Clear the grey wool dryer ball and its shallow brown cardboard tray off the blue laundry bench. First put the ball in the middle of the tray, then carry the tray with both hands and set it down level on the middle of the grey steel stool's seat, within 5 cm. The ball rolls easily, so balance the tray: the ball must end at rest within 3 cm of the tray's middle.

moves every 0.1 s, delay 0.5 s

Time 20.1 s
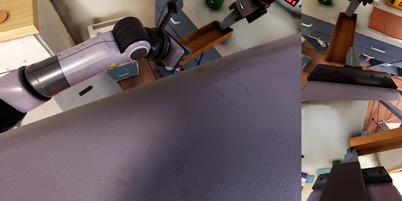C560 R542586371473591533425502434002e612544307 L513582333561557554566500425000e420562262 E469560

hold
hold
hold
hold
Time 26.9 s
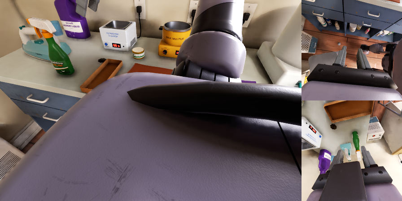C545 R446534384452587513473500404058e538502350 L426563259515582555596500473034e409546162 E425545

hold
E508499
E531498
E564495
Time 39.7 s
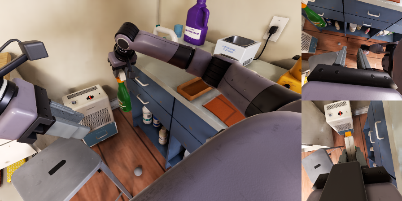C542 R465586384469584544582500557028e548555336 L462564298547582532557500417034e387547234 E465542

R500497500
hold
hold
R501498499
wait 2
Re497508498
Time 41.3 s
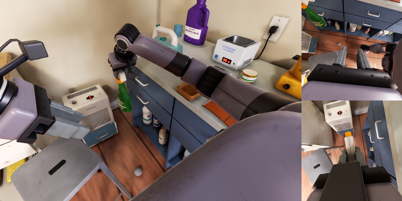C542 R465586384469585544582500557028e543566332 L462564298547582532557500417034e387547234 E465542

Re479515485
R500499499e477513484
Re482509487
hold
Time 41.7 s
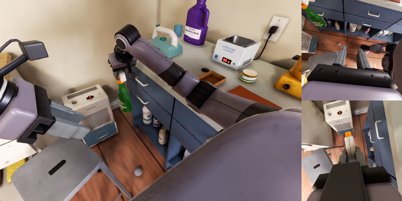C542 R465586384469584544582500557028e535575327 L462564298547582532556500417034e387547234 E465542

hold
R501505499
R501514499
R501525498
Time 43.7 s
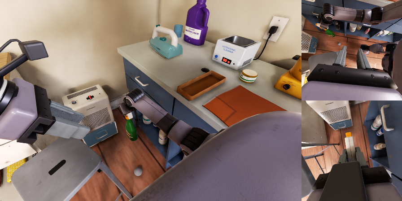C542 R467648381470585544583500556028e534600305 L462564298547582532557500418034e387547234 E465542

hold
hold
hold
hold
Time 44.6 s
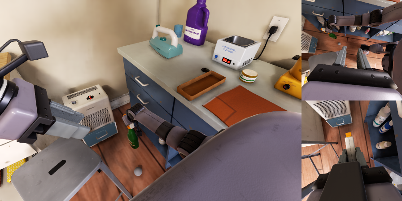C542 R467662380470585544583500556028e532600304 L462564298547582532556500417034e387547234 E465542

R500519500e500519500 L500520500e500520500
R500523500e499520500 L500524500e500523499
R500522500e499520500 L500524499e499523499
R500521499e500520500 L500523499e500521499
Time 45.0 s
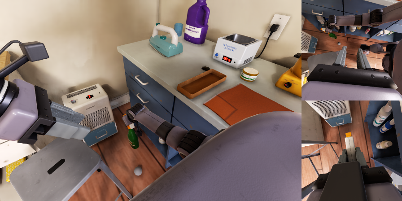C542 R467662380470585544583500556028e532599304 L462565298547582532556500417034e387546234 E465542

R500518500e500520500 L500520500e500520500
R500518500e500520500 L500520500e500520500
R500517500e501520500 L501518500e500519500
R500518499e501520500 L500519499e500519500
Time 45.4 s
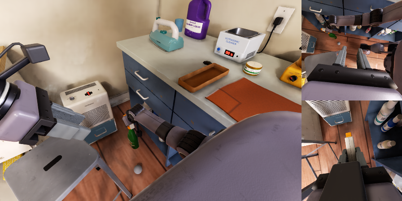C542 R468664380470585544583500556028e532600304 L462566298547582532556500417034e387548234 E465542

R501517500e501520500 L500519499e500519500
R500517500e501520500 L500519500e500520500
R500518500e500520500 L500520500e500520500
R500519500e500520500 L500520500e500520500
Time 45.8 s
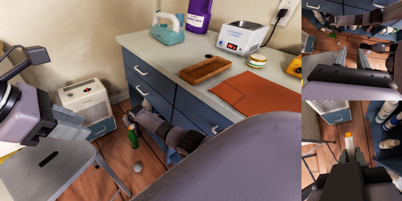C542 R467664380470585544583500556028e532600304 L462566298547582532557500418034e387548234 E465542

R500518499e500520500 L500519499e500520500
R500517500e501520500 L500519500e500519500
R500517500e501520500 L500519500e500519500
R500518500e501520500 L500519500e500519500
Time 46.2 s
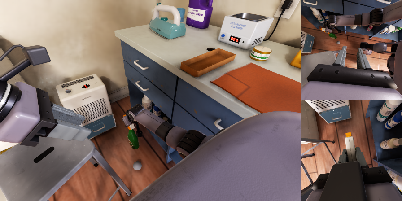C542 R467663380470585544583500556028e532600304 L462566298547582532557500417034e387548234 E465542

R500519500e500520500 L500520499e500520500
R500519500e500520500 L501520499e500520500
R500518499e501521500 L500520500e500520500
R500518499e500521500 L500520500e500521500
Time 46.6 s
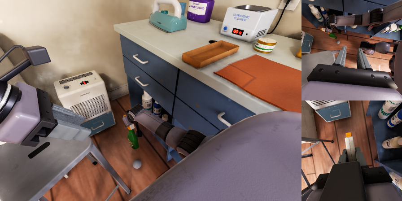C542 R467664380470585544583500556028e532600304 L462566298547582532557500417034e387548234 E465542

R501518500e500521500 L500520500e500520500
R500519500e500520500 L500520500e500520500
R500517500e501520500 L500518500e500519500
R500517500e501520500 L500518499e500519500
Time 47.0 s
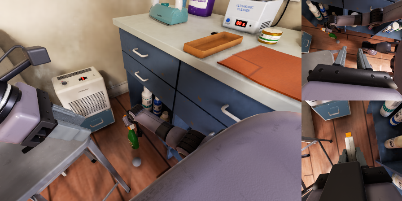C542 R467664380470585544583500556028e532600304 L462566298547582532556500417034e387548234 E465542

R500517500e501520500 L500519499e500519500
R500519500e500520500 L500520500e500521500
R500518500e500520500 L500520500e500520500
R500517500e500520500 L500520500e500520500
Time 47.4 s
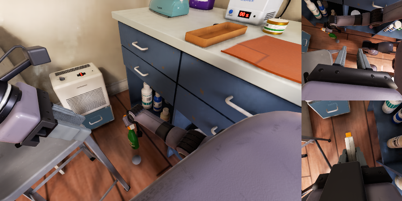C542 R467664380470585544583500556028e532600304 L462566298547582532557500417034e387548234 E465542

R500517500e501520500 L500519500e500519500
R500518500e501521500 L500520500e500520500
R500517500e501521500 L501518499e500519500
R500514500e502521500 L500515499e500518501
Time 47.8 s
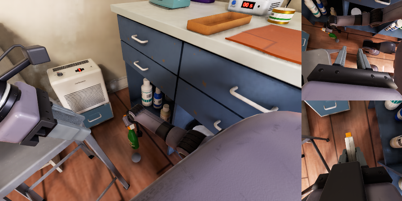C542 R468664380470585544583500556028e532600304 L462566298547582532557500417034e387548234 E465542

R500511500e502518500 L500512500e500515501
R500507500e501512500 L500508500e500510501
L500504500
R500499500 L500501500
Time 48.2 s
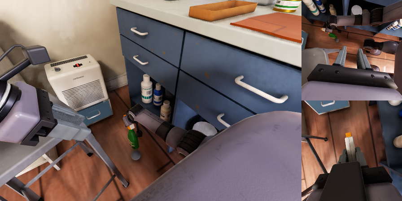C542 R467663380470585544583500556028e532600304 L462566298547582532557500418034e387548234 E465542

hold
hold
hold
R499500499500498500500
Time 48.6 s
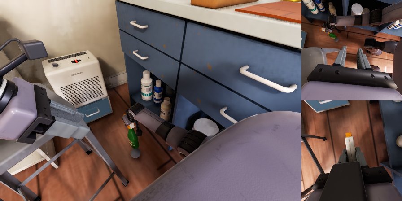C542 R467661380470585544583500556028e532600304 L462564298547582532556500417034e387547234 E465542

R497502498500495500500
R496505497500492499500
R495507496500489499500
R494508496500487500500
R494509496500486500500
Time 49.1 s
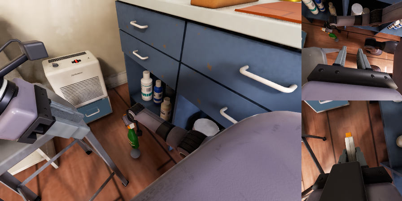C542 R467662380470585544582500557028e532600304 L462564298547582532556500417034e387547234 E465542

R494508496500487500500
R495506496500489500500
R496504496500492500500
R497502498500495499500
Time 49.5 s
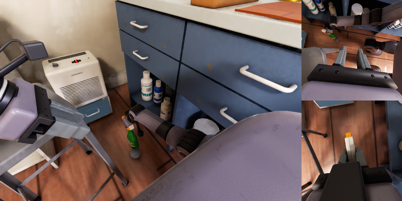C542 R465665378465585539574500567028e532599306 L462564298547582532556500417034e387547234 E465542

hold
R500499500500499500500
hold
hold
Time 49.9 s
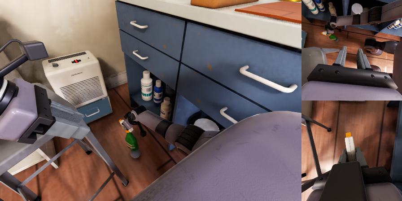C542 R463669377458585532561500579028e530597307 L462564298547582532557500417034e387547234 E465542

hold
hold
R500499500
R500500500
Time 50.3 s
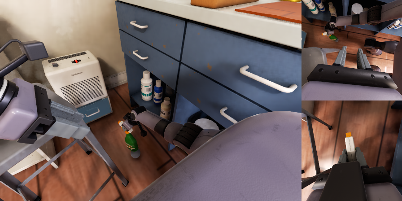C542 R462669376457585531558500582028e529596308 L462564298547582532557500417034e387547234 E465542

hold
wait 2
R500499500
R500501500
R500503500
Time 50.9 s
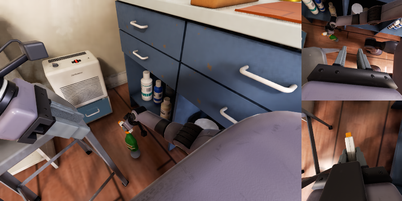C542 R463670376457585531558500582028e529596308 L462564298547582532556500417034e387547234 E465542

R500503500
R500503500
R500503500
R500503500
R500503500
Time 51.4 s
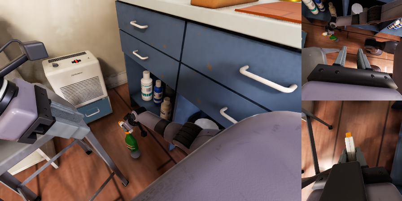C542 R463671376457585531558500582028e528595308 L462564298547582532556500417034e387547234 E465542

R500503500
R500503500
R500498500
R501498499
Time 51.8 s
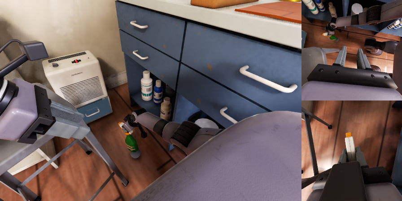C542 R463673376457585531558500581028e527594308 L462564298547582532556500417034e387547234 E465542

hold
hold
hold
hold
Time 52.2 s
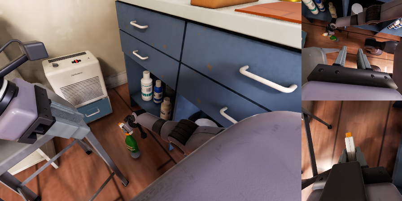C542 R462674376457585531558500582028e525593309 L462564298547582532556500417034e387547234 E465542

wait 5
R499500500
R500501500
R505502498
R511501494
R518501488
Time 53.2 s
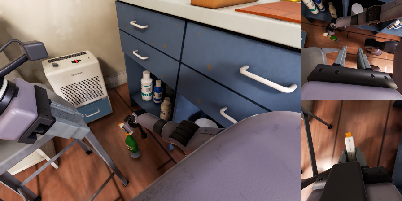C542 R463674376457585531558500582028e526594309 L462564298547582532556500417034e387547234 E465542

R523502485
R526502483
R527503481
R526503481
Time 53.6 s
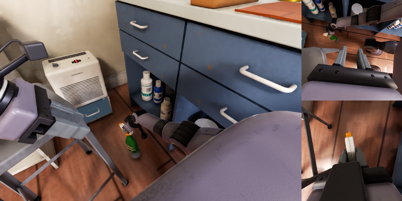C542 R464674375457585531558500581028e529596307 L462564298547582532556500417034e387547235 E465542

R525503483
R520503487
R514502491500500499500
R507502495
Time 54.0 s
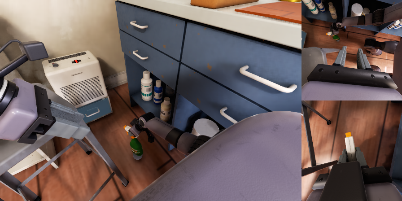C542 R474673368456584531558500582028e544605300 L462564298547582532556500417034e387547235 E465542

hold
hold
hold
R505501496
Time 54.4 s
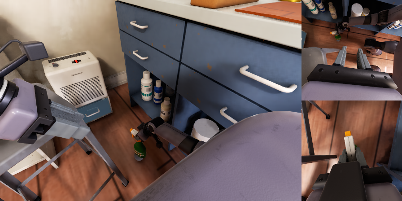C542 R482674362456584531558500582028e554608294 L462564298547582532556500417034e387547235 E465542

R509501491
R514500487
R516501484
R517501483
R517500483
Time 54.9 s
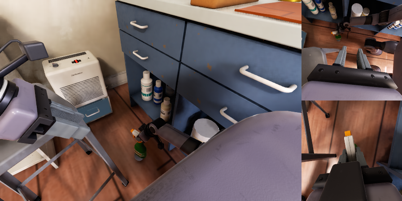C542 R483674362457585531558500582028e555609293 L462564298547582532556500417034e387547235 E465542

R513494487
R508488492
R502485499
R498486502
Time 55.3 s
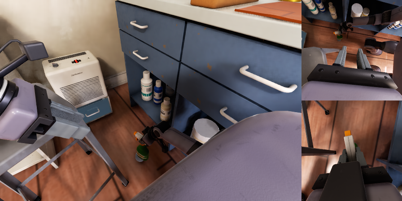C542 R489674355457585531558499582028e563610288 L462564298547582532556500417034e387547235 E465542

R497489503
hold
hold
hold
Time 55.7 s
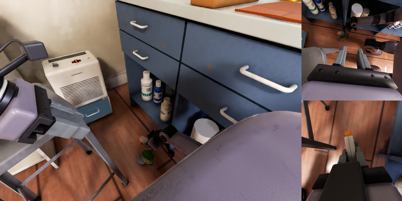C542 R494672350457585531558500582028e569610285 L462564298547582532556500417034e387547234 E465542

Re493504492
Re485508484
Re481509481
Re480508481
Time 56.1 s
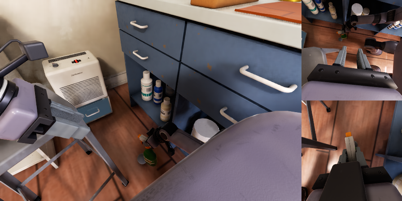C542 R493669351457585531558500582028e569610285 L462564298547582532556500417034e387547234 E465542

R500500499e480506483
Re487503489
hold
hold
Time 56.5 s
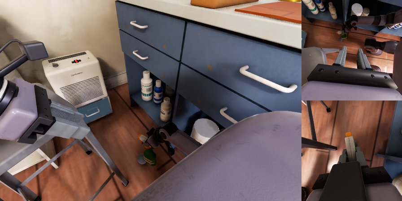C542 R493669351457585531558500582028e563613280 L462564298547582532556500417034e387547234 E465542

R497497502
R493496505500500501500
R489495509501500502500
R486495511502500502500
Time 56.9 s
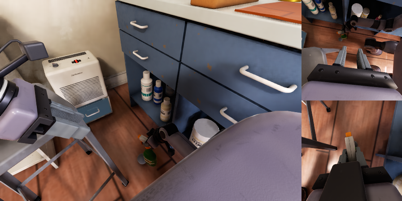C542 R493669351457585531558499582028e558614275 L462564298547582532556500417034e387547234 E465542

R481494514502500503500
R478494515502501503500
R476495518502502503500
R475497519502502504500
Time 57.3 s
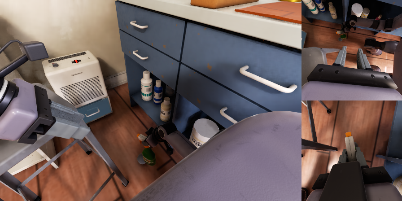C542 R491669353456584531558500582028e556614277 L462565298547582532556500417034e387547234 E465542

R475498520503503504500
R474498519503503504500
R474498519503503504500
R475499519503503504500e482489520
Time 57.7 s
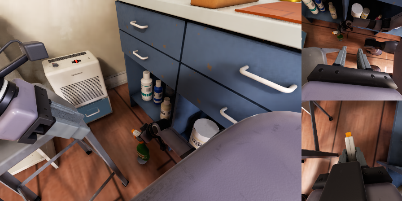C542 R481667360453581535559500581028e549613283 L462565298547582532557500418034e387547234 E465542

R478505517503503504500e483488521
R483512515502502503500e481487519
R489518507501501502500
R496519502
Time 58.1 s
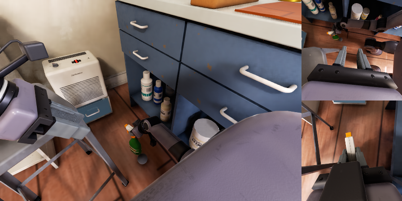C542 R470667369450577540562500578028e539609290 L462565298547582532557500418034e387547234 E465542

R500519500
R501515500
R500511500
R500508499
